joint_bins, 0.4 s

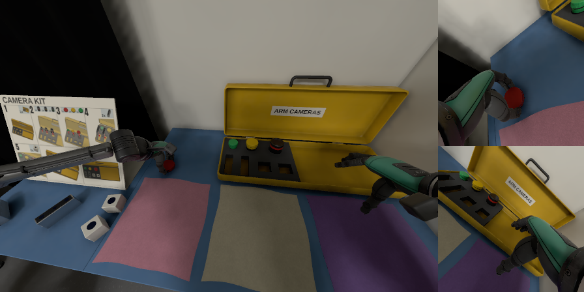R joints 2 29 23 144 42 -85 5, 438 -287 868, 21 5 -98, 96 15 21, 96, tips 15 -12 123, 21 106 124, 4 106 125, -13 107 122, -28 104 102. L joints 85 76 -87 122 44 -60 65, 517 272 780, 0 0 -100, -100 -9 0, 49, tips 15 -14 124, 24 -77 125, 6 -78 125, -10 -41 58, -22 -41 53. Torso joints 163. Base. Head 8 30. Camera 190 13 1208, 72 12 -69, 14 -99 -3

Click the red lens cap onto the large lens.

128 128 128 128 128 128 128 255 128 128 128 128 128 128 128 128 128 128 128 128 128 128 128 136 120 136 129 138 112 126 91 128 128 128 128 128 128 128 128 128 128 128 128 128 128 127 128 128 128 128 128 128
